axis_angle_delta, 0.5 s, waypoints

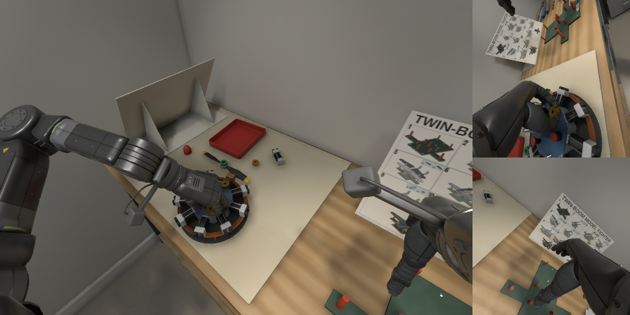R 527 -232 1074, 0 0 -100, 100 0 0, 96, tips 15 -12 123, 21 106 124, 4 106 125, -13 107 122, -28 104 102. L 441 128 938, 17 15 -97, -56 83 3, 17, tips 14 -30 125, 25 -61 126, 6 -63 125, -10 -40 58, -22 -40 53. Base. Camera 282 -156 1398, 51 53 -68, 67 -74 -8

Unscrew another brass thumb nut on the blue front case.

right position: 0.0 0.0 0.0; rotation: -0.04 -0.96 0.26 0.1
left position: 0.1 -0.1 0.0; rotation: -0.01 -0.04 1.00 51.7; gripper: 0.3; thumb: 0.1 -0.3 -0.1; index: 0.0 0.2 -0.1; middle: 0.0 0.2 -0.1; ring: 0.0 0.0 -0.1; little: 0.0 0.0 -0.1
base: 0.0 0.0 0.0
